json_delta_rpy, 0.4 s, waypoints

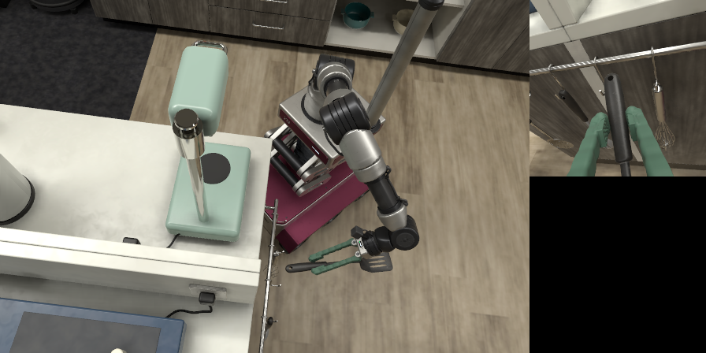R 475 428 257, 74 -35 -57, -50 -86 -12, 20. Camera 844 520 1412, -33 -31 -89, -78 63 7

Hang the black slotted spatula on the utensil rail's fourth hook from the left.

{"arm": {"position": {"x": -0.3, "y": 0.3, "z": -14.2}, "rotation": {"roll": 0.1, "pitch": 0.1, "yaw": 0.0}, "grip": 0.00}}
